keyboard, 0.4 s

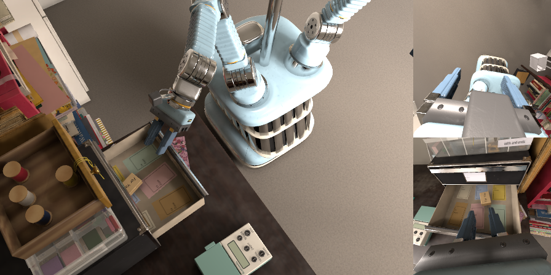R -147 832 379, -50 64 -59, -77 -1 64, 31. L 642 863 710, 0 100 0, -84 0 -55, 94. Camera 1026, -2 90 43, 100 2 0

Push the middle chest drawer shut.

R> d57 f29 w42 k8 e3 j6 x16
